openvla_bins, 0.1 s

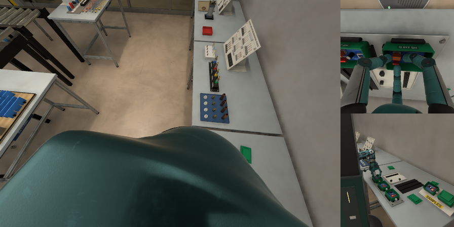R 224 464 668, 22 50 84, 58 -76 30, 25, tips 0 -23 152, 21 12 153, -13 7 149. Base. Camera 859, 0 -43 -90

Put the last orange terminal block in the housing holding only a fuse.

128 127 126 128 128 128 46 128 128 128 128 128 128 128 128 128 128 128 128
